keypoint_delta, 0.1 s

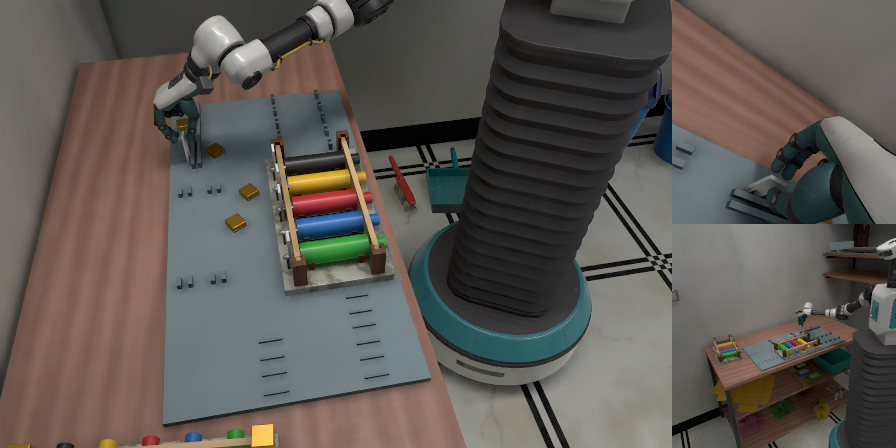R -322 719 922, 0 100 0, -100 0 -4, 14, tips 15 32 124, 23 62 126, 7 62 125, -9 40 66, -21 39 59. Base. Camera 1621, -1 73 68, 100 1 0

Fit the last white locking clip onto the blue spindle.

R500500499505501499496500499t500500500i500500500m500500500r500500500l500500500
